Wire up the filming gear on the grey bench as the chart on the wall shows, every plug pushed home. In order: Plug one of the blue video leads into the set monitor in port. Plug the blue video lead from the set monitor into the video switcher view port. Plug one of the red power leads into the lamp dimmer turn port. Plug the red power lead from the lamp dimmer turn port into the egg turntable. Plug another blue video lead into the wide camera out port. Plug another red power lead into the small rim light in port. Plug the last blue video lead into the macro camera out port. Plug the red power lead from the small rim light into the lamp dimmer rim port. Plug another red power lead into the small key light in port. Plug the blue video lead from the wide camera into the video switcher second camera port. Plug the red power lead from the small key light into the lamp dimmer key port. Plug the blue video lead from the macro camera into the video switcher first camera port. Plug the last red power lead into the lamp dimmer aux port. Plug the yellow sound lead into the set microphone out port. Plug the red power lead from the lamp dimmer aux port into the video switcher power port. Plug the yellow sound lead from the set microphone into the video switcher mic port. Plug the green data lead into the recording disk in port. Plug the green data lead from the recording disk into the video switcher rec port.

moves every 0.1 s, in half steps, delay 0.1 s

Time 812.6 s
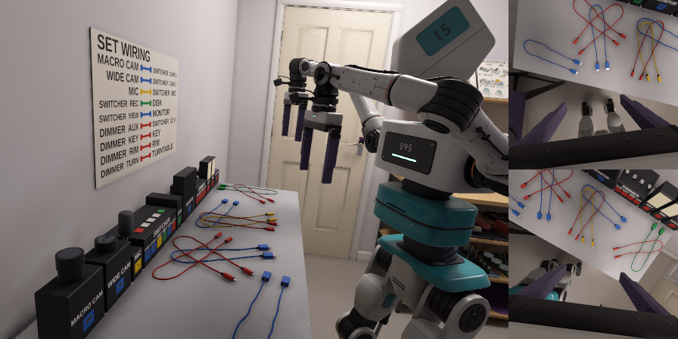C513 R540534547500600500473500596128e603472588 L548547454500600500473500596128e594494396

hold
B500500496
B500500485
B500500471
L500500503 B500500457
R501500504 B500500446
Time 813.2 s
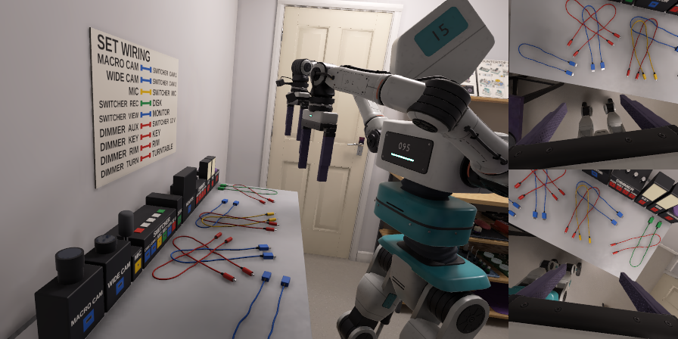C513 R544534554500600500479500598128e608472590 L546547460500600500479500598128e590494398

L500500503 B500500437
B500500432
B500500429
B500500429
B500500432
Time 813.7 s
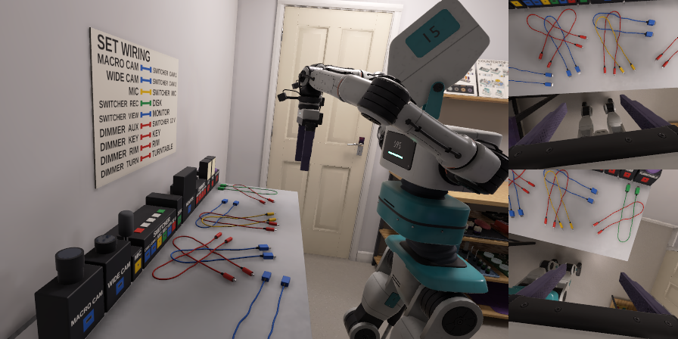C513 R565534579500600500504500600128e635472598 L543547488500600500504500600128e571494417

B500500439
B500500449
B500500461
B500500474
R499500499 L499500499 B500500488
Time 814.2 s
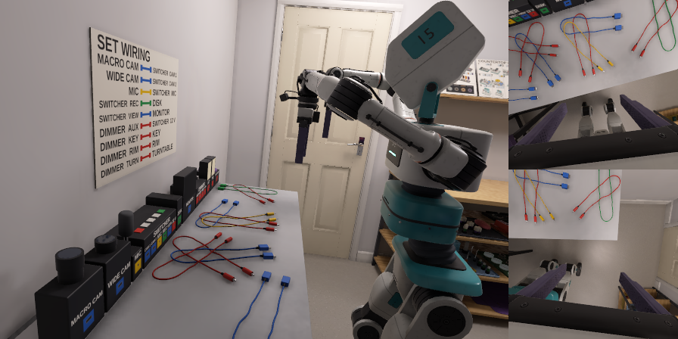C513 R586534595500600500523500597128e659472600 L546547510500600500523500597128e558494436

R497500497 L499500496 B507500497
B520500501
B535500501
B547500500
B554500500
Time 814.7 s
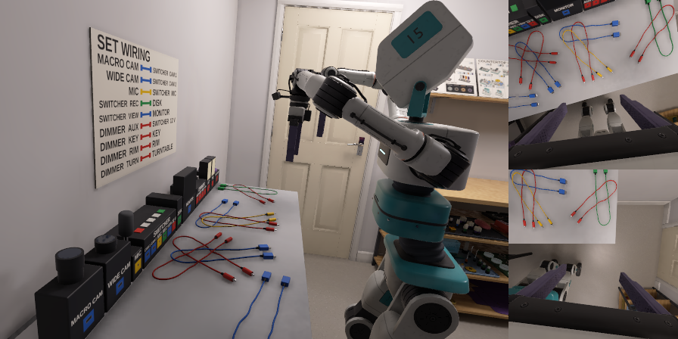C513 R577534598500600500524500597128e654472601 L536547513499600500524500597128e549494439

B554500500
B548500500
B537500500
B521500500
B506500502
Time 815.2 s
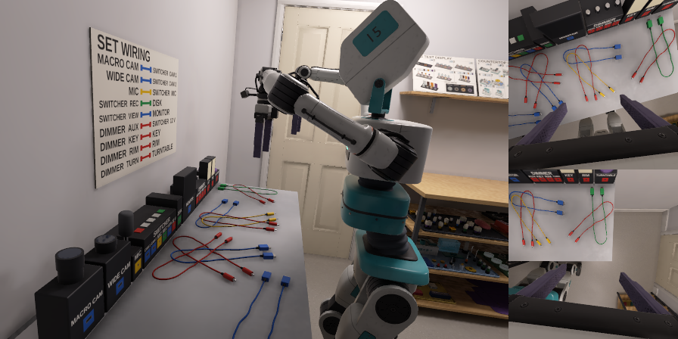C513 R551535604501600500524500597128e628472608 L511548519500600500524500597128e523494446

B499500510
B498500524
B499500538
R496502498 B500500550
R497500497 B501500560
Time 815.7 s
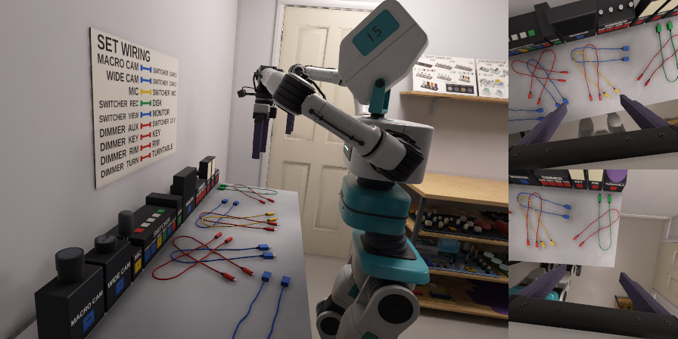C513 R542534598500600500516500599128e619472609 L509547510500600500516500599128e525494440

L500500497 B501500567
B501500571
B500500573
B500500571
B500500567
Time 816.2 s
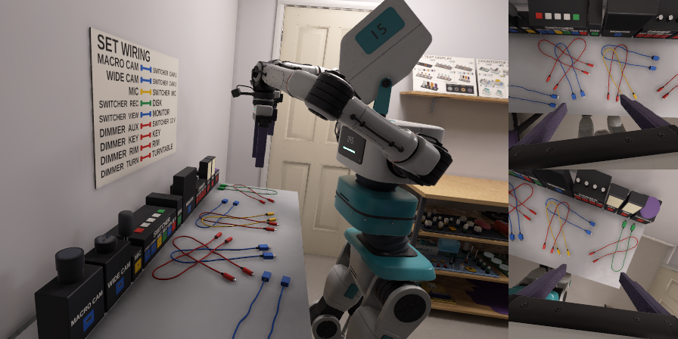C513 R517534574500600500489500599128e589471605 L509547480500600500489500599128e542494418

B500500559
B500500550
B500500538
R501500501 L500498503 B500500524
B500500510
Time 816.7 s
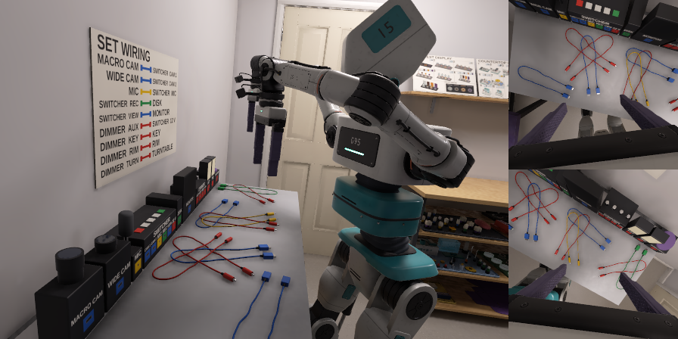C513 R503534553500600500470500596128e566471596 L513547460500600500470500596128e560494403

R501500504 L500500503
hold
hold
L500500500
hold
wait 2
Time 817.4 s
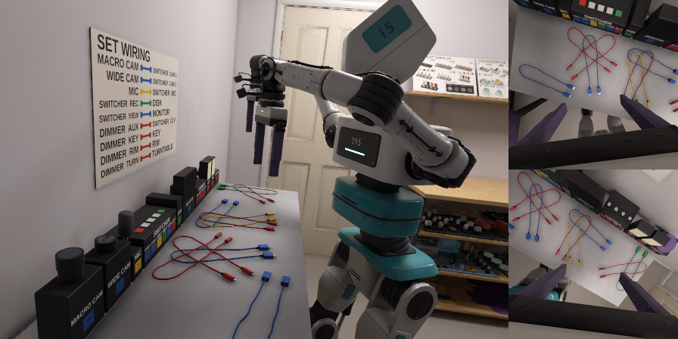C513 R503534552500600500470500595128e565472595 L513547459500600500470500595128e561494403

R500500503
R499502508500504500500
R500504518499508501500
R501506528497512503500
R503510537497516503500
R504514544496518501500
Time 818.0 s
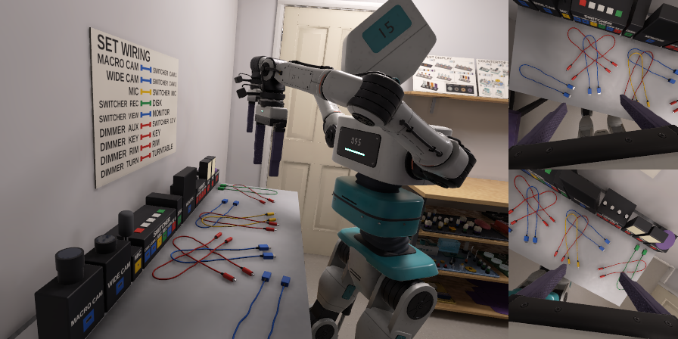C513 R503535556499600499475501597128e566473598 L513547459500600500470500595128e561494403

R505520549496520501500
R507526550494522502500
R508534549493524501500e521550545
R510542545492524499500e516560545
R511552536492524497500e513564542
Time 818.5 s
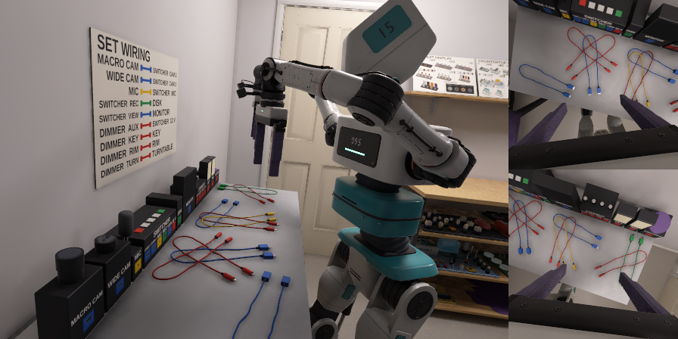C513 R505540568497600494493506600128e573484609 L513547459500600500470500595128e561494403

R510558523490522495500e508568539
R506562510490518495500e499576535
R504566496492516497500e491580529
R501568480492512497500e483582523
R497566463492508497500e471582515
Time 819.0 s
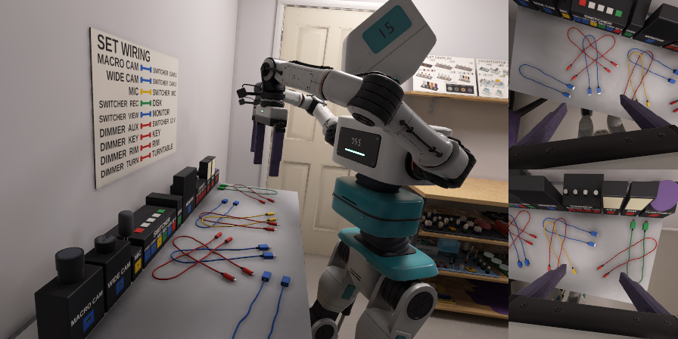C513 R507558574497599484515516598128e574504620 L513547459500600500470500595128e561494403

R493562450495504497500e457580506
R490554437496500498500e448574498
R489544427499496501500e441564488
R488536420501492504500e436554479
R487528416504492507500e434542473 Le500498500
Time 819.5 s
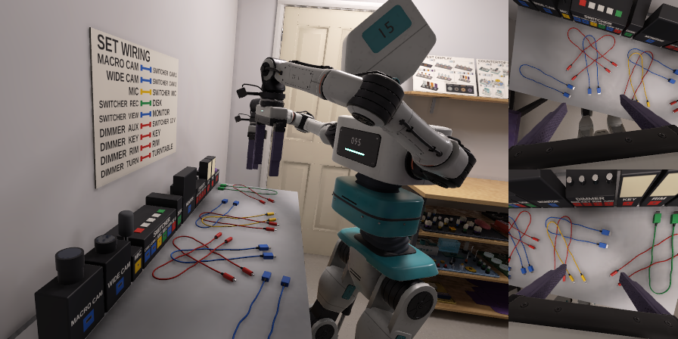C513 R505574559498598479517521596128e562525620 L513547459500600500470500595128e561494403

R488516414504490510500e433524469
R487506413506488513500e430512463
R488502420509488516500e432504456
R490496429509488519500e440496457
R491492436509488519500e447486458
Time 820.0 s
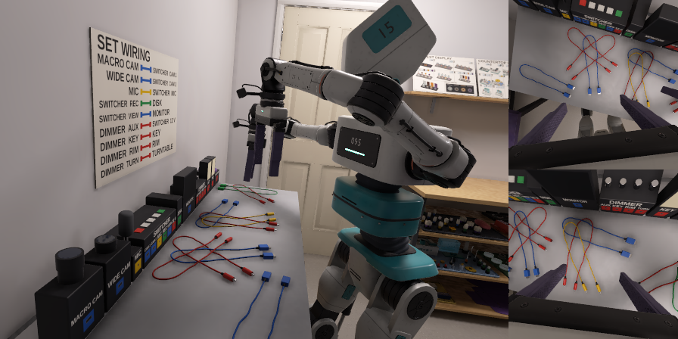C513 R502578537490598485506516599128e543531610 L513547459500600500470500595128e561494403

R492488443509490519500e451478460
R493486450509492519500e460474461 Le501504499
R494486460509492519500e467476465
R494486466507492517500e474474470
R495488473508494515500e478472472
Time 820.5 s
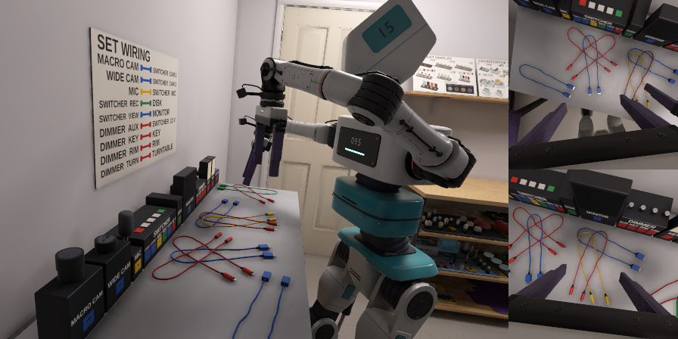C513 R499575522474596492495506600128e530526599 L513547459500600500470500595128e561494403

R494488478506496513500e483476478
R497490484504496510500e490484485
R498494489502498506500e492486488
R498496494501498504500
hold
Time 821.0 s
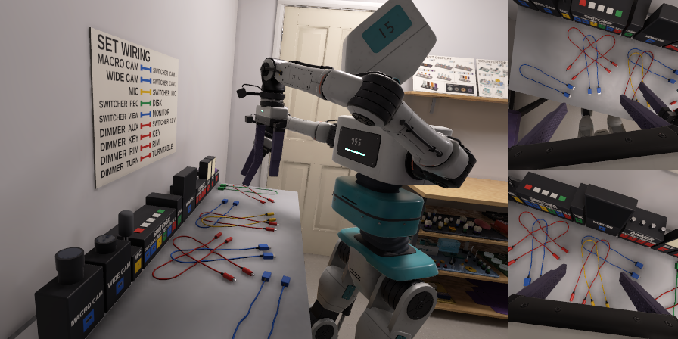C513 R498572516463593496490500600128e526520593 L513547459500600500470500595128e561494403

hold
hold
R495504510500510500460
R489508521500522500460
R476512537500536500460
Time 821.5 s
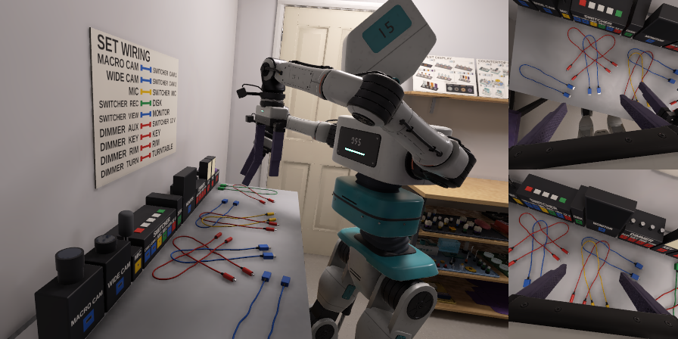C513 R498572517462593497493500600128e526520593 L513547459500600500470500595128e561494403

R468518552501552501500
R467522559501560501460
R468520560501564501460
R472520562501566501460
R474522561501566501460e499502499
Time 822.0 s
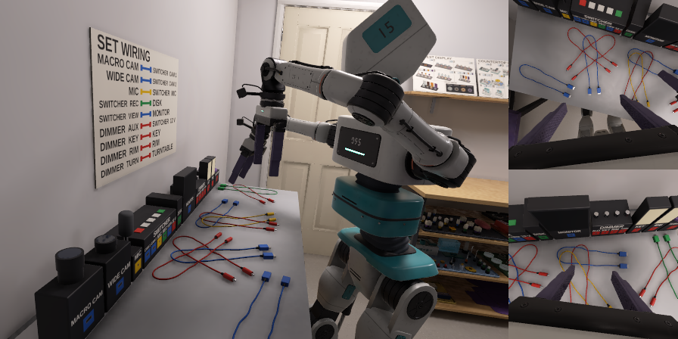C513 R490577530465592516540500591087e526522594 L513547459500600500470500595128e561494403

R478522560501566501463
R482520556503566503500
R485522553504566502500e495500494
R487524549503566500500e494490490
R490522546501566501500
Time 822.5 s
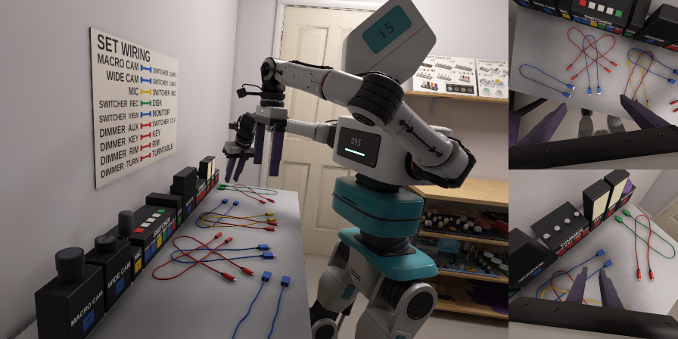C513 R485582545479592534584500555028e525523592 L513547459500600500470500595128e561494403

R492520542501566501500
R493522538503566500500e492498488
R492526536503562500500e492494488
R486532542501550501500
R483538544501536501500
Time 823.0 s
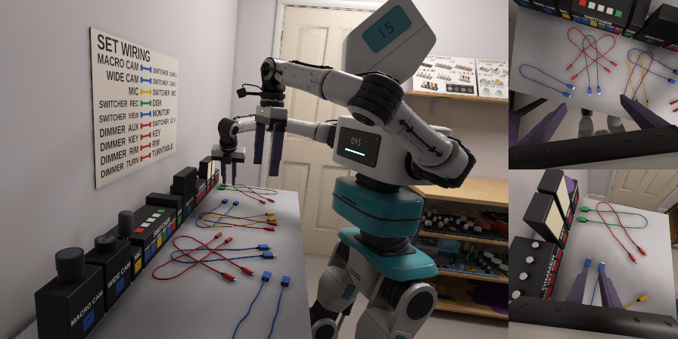C513 R482589558506591542599499488028e523523590 L513547459500600500470500595128e561494403

R483534539501520501500
R487524525
R492512512
hold
hold
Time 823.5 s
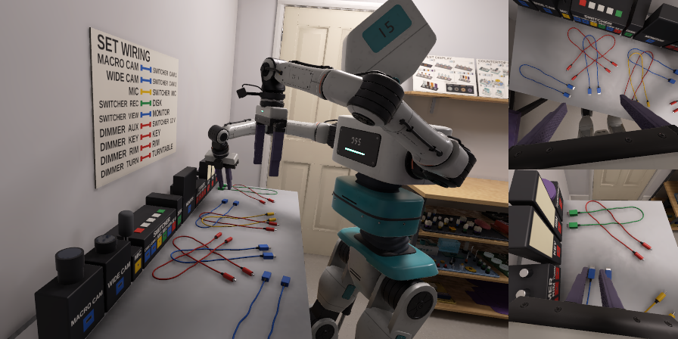C513 R478597566513591541596499471028e523526590 L513547459500600500470500595128e561494403

hold
R501510499
R501522499
R501536499
R501544499
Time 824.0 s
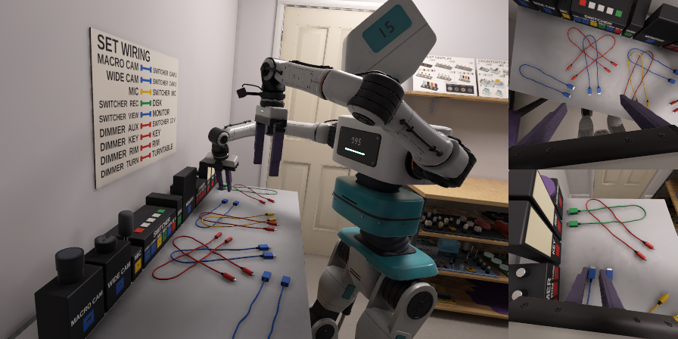C513 R478600566512591541596500471028e523527590 L513547459500600500470500595128e561494403

R500546500
R500544500
R500534500
R500524500
R500518500e497500497
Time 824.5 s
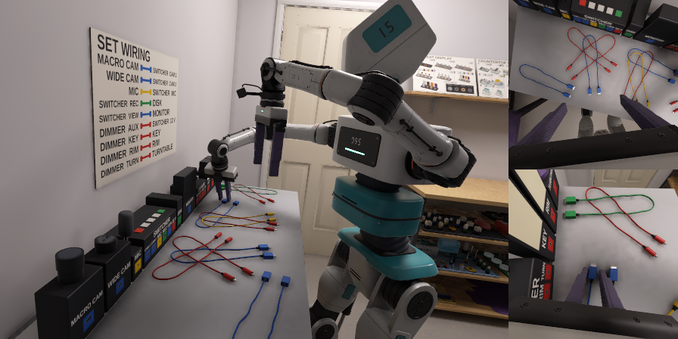C513 R478611566513590541596500471028e523532589 L513547459500600500470500595128e561494403

R500514500
hold
hold
hold
R500504497500498500472
hold
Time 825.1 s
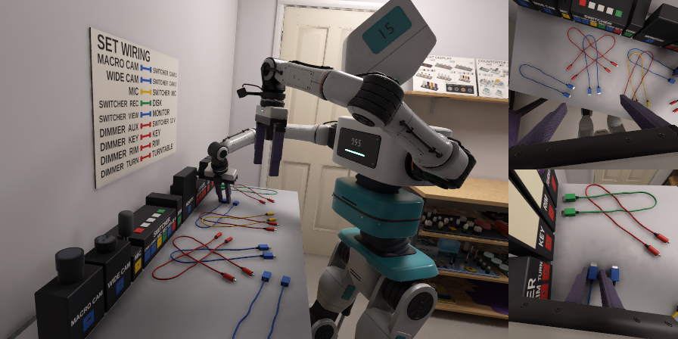C513 R478613566512590541596500471028e522532589 L513547459500600500470500595128e561494403

hold
R500504500
R500502500
R500488500
R499470499
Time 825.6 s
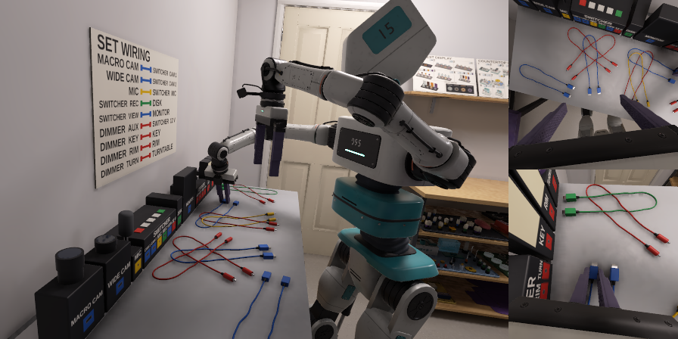C513 R478613566512590541596500472019e522532589 L514547459500600500470500595128e561494403

R498444489499488501500
R497432476500472500500
R493446458500456500500
R488472441501442499500
R487488434501434499500e488486481
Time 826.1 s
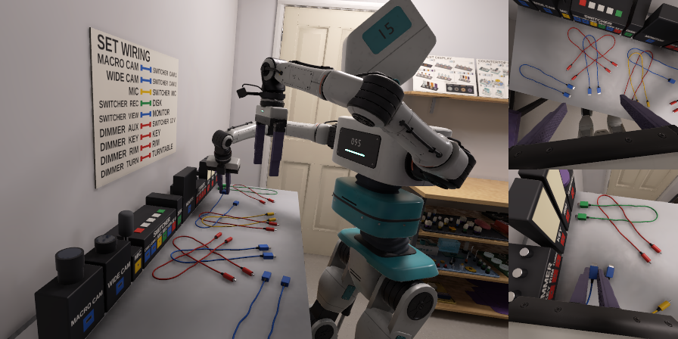C513 R477600561503591542600500492019e523527590 L513547459500600500470500595128e561494403

R487494434499434499500e490486482
R489496433497434500500e492490485
R490498431499434501500
R490496431500434500500
R489496430499434499500
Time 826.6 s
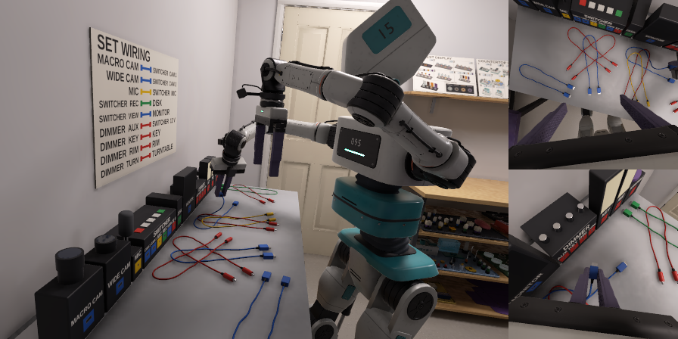C513 R474598544480591537588500547019e520524585 L513547459500600500470500595128e561494403

R490496429499434499500
R492498430499434501500e498492494
R490498429499432501500
R487502431500436500500
R472520447500450500500
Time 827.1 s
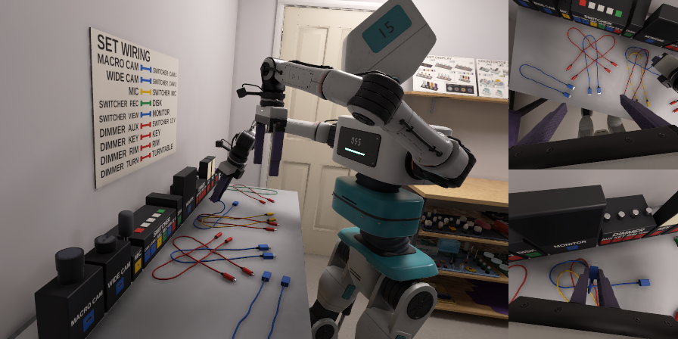C513 R471597523461591516537500593019e519523583 L513547459500600500470500595128e561494403

R457536469499466501500
R460536488497484500500
R472526498
R486512502500500500500
hold
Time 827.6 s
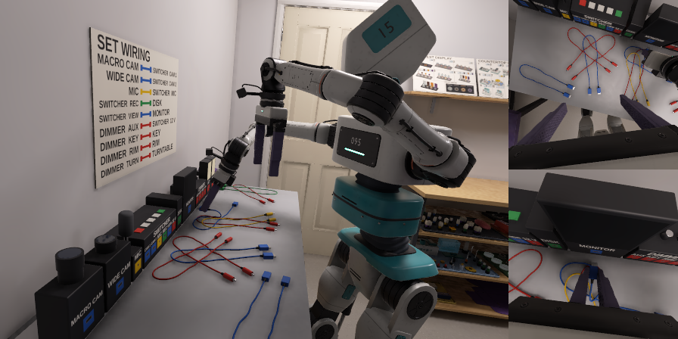C513 R463604515458591504510501599019e518527581 L513547459500600500470500595128e561494403

hold
R487500503501500504500
R474500504502500509500
R476502503
R481500503
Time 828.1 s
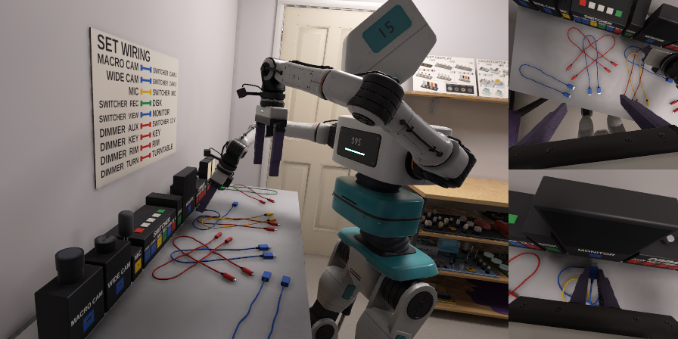C513 R460605515456590505510500600019e517527580 L513547459500600500470500595128e561494403

R484500500e499494496
R484500500
R486498502
R486498502
R477496501
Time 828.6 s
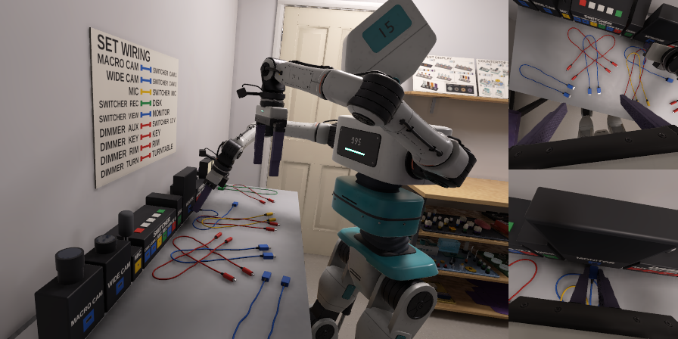C513 R456605516456589505510499600019e517527578 L513547459500600500470500595128e561494403

R469496504
R470496505
R481496503
R491498502
R503498500
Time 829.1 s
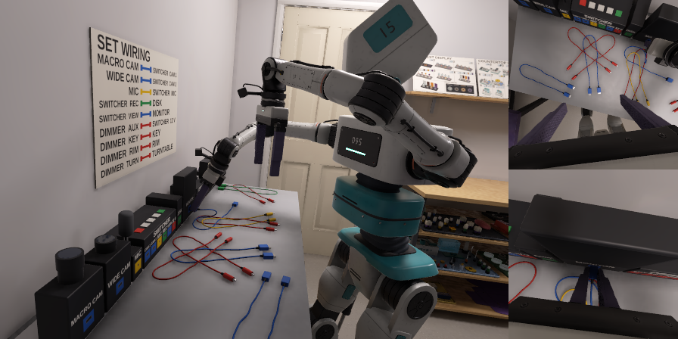C513 R453605516458591505510499600019e516527577 L514547459500600500470500595128e561494403

R506498500
hold
hold
R500498500500500500500
hold
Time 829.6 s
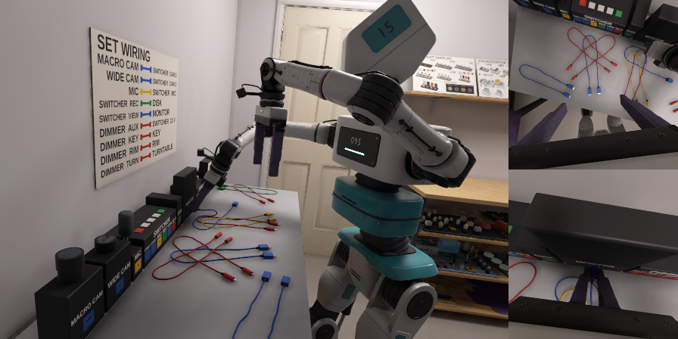C513 R454605516455589505510500600019e517527578 L513547459500600500470500595128e561494403

hold
hold
R503498500500500500510
R503498500500500500509
hold
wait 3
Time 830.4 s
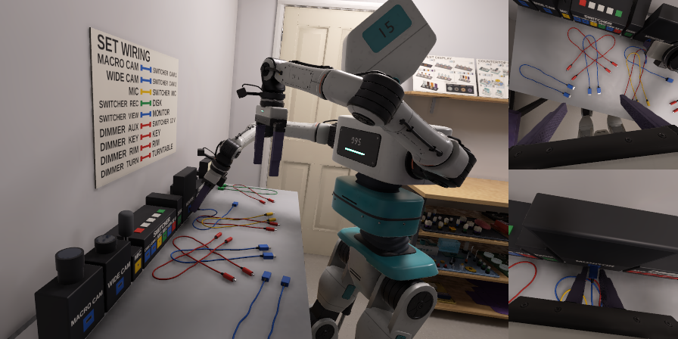C513 R454605516455589505509500600028e517527578 L513547459500600500470500595128e561494403

hold
R506490500500502500500 L501502486
R511476501 L502502469500500503500
R521456500 L505506439498500507500
R532440503 L507508411496500511500
R539428511 L508508391496500511500
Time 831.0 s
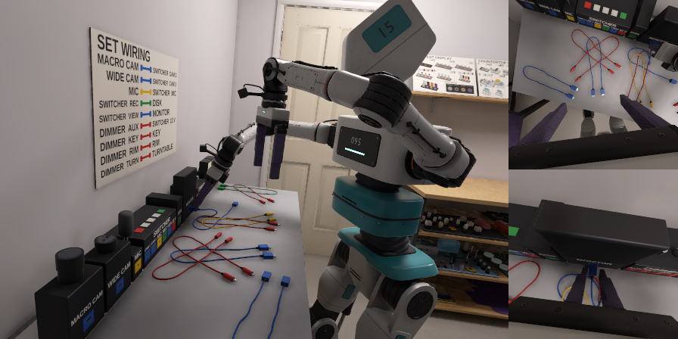C513 R456599516455589505510500599028e517525580 L514548452497600499470500595128e564495396

R544428514500500497500 L509508386495500510500e559512421
R543434515500500494500 L507510384495500510500e564512427
R539442517 L506510386496500511500e566516433
R530458513500500497500 L507508393496500511500e563522442
R521472508500500497500 L507506406495500510500
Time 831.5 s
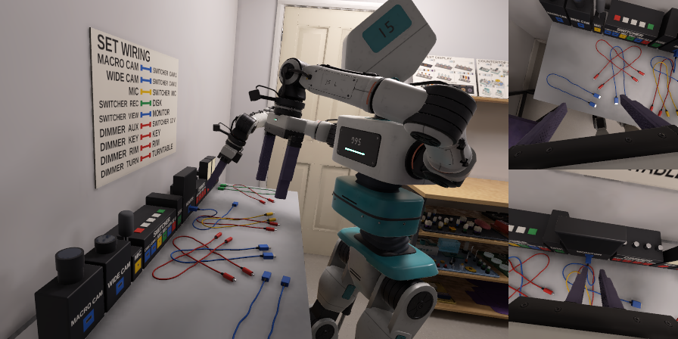C513 R468581520457590504510500599028e522518587 L516551421486599496470499595128e580499375

R511486506 L504506429495500507500
R503496503 L501504453
L501502477499498501500
hold
L500500500
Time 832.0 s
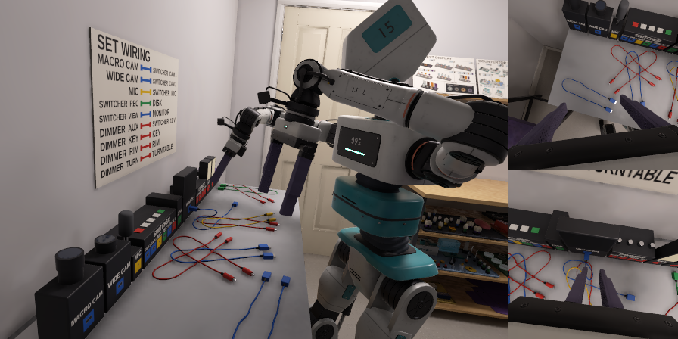C513 R470577521458590504510500599028e523517589 L517552404480598494470500595128e590503367

hold
hold
B500500495
B500500484
B500500470
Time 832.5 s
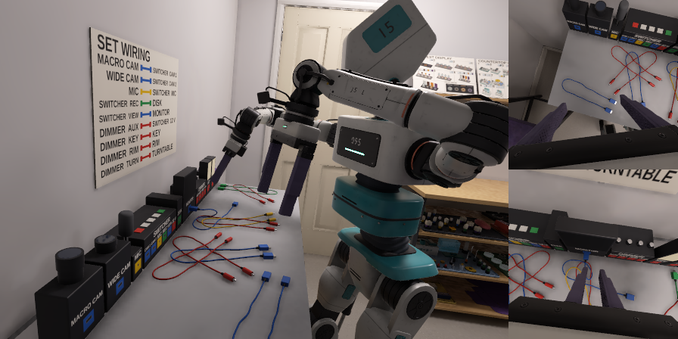C513 R471577522458590505511500599028e524517589 L516552405480598494470500596128e590503367

R500500503 B500500458
R501500504 L499500501 B500500447
L499500501500502500500 B500500438
B500500432
L500498503 B500500428
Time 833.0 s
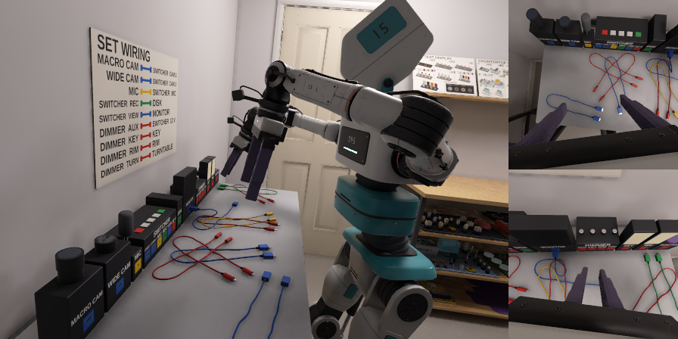C513 R479577550459590513530500595028e542517604 L501552426480598498490500600128e568503374

R500500500 B500500426
B500500427
L500500500 B500500431
B500500437
B500500445
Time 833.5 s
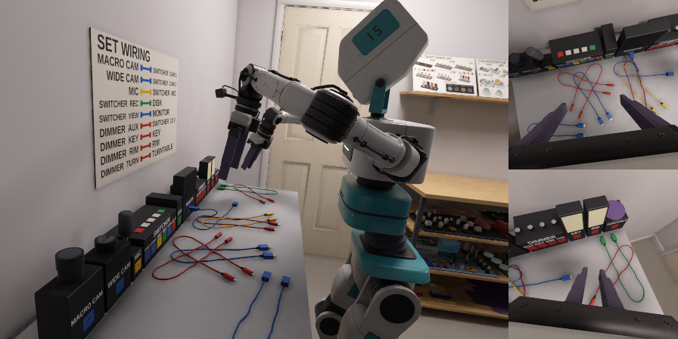C513 R500577586464590523555500584028e575517621 L487552461480598504518500598128e537503392

B500500455
B500500466
R499500499 L500500497 B500500479
hold
R497500497 L499500496
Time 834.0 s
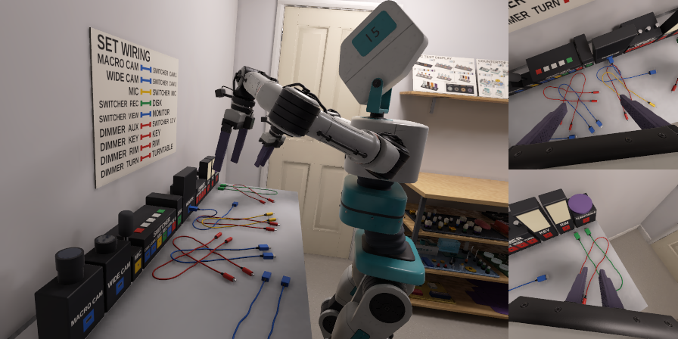C513 R513577601468591528565500576028e596517626 L484552479481598506531500595128e523503406

hold
hold
L501500501
hold
hold
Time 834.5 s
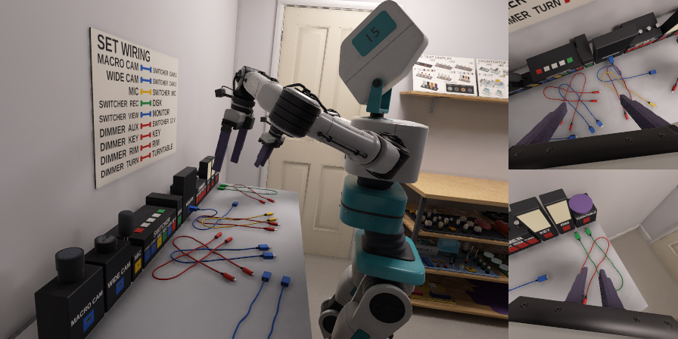C513 R513577601468591528565500576028e595517626 L484552478480598506530500595128e523503406

R500500500500498500500 L500502503500502500460
R500502497500490500500 L501506513501508501460
R499506493500480500500 L501514528501516501460
R498510486499462499500 L502526551501528504500
R498512480499444499500 L501538571502540506460
R499514477499436499500 L503544582504548507460
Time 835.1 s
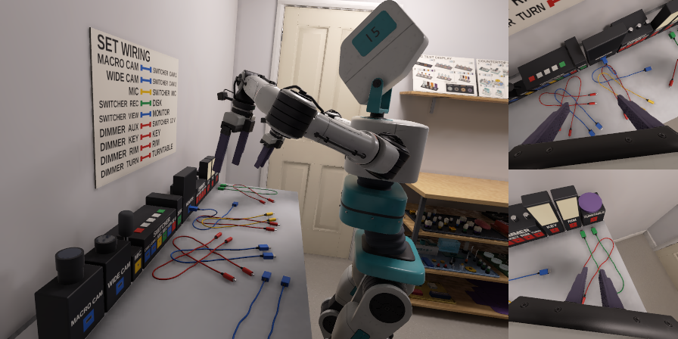C513 R513578599464591522552500586028e598518627 L484555485480597510542500591105e521505408

R500516476499434499500 L505544587505550506460
R502516475499432499500 L506546588505550506462e480520541
R503516476500432497500e521506506 L504546590508552506500e482520543
R504516475500432497500e511506504 L507546590508552506500
R504516475501432499500e504510502 L507546587507550505500
